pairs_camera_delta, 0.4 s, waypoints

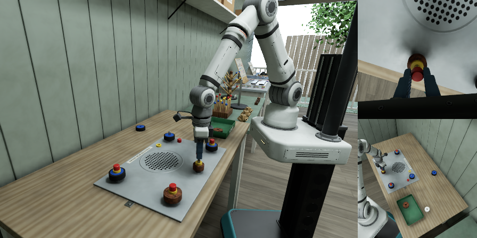R 78 133 757, -1 94 33, 3 -33 94, 21. Base. Camera 448, 2 -95 -32

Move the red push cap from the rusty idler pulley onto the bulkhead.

position x=-13 y=-6 z=-11 rotation rx=-0.4 ry=+0.0 rz=+0.2 grip=-12 | base forward=+0 left=+0 turn_left=+0.0
